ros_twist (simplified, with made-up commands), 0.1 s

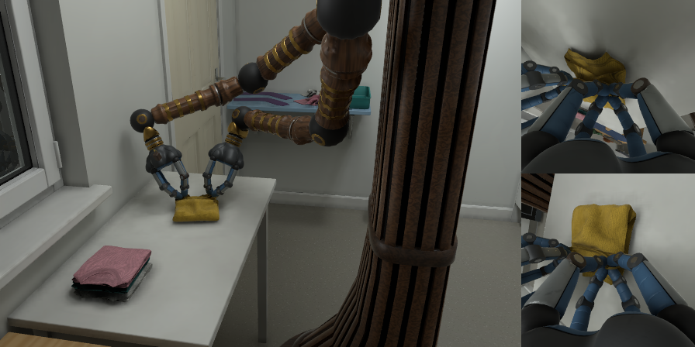R 618 -185 856, -50 20 -85, 77 -35 -53, 7, tips 0 -14 177, 13 -3 178, -2 12 178, -12 1 177. L 514 -217 855, 32 43 -84, -46 -71 -53, 4, tips 0 13 176, 9 2 173, 0 -11 174, -14 -2 175. Base. Camera 85 1178 1521, 17 -91 -38, -98 -18 -1

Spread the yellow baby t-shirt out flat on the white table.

right_twist: {linear: {x: 0.003, y: -0.005, z: -0.015}, angular: {x: 0.00, y: 0.00, z: 0.00}}
right_gripper: {position: 0.000}
right_thumb: {thumb_x: 0.000, thumb_y: 0.000, thumb_z: 0.000}
right_index: {index_x: 0.000, index_y: 0.000, index_z: 0.000}
right_middle: {middle_x: 0.000, middle_y: 0.000, middle_z: 0.000}
right_ring: {ring_x: 0.000, ring_y: 0.000, ring_z: 0.000}
left_twist: {linear: {x: 0.007, y: -0.006, z: -0.011}, angular: {x: 0.00, y: 0.00, z: 0.00}}
left_gripper: {position: 0.000}
left_thumb: {thumb_x: 0.000, thumb_y: 0.000, thumb_z: 0.000}
left_index: {index_x: 0.000, index_y: 0.000, index_z: 0.000}
left_middle: {middle_x: 0.000, middle_y: 0.000, middle_z: 0.000}
left_ring: {ring_x: 0.000, ring_y: 0.000, ring_z: 0.000}
cmd_vel: {linear: {x: 0.000, y: 0.000}, angular: {z: 0.00}}
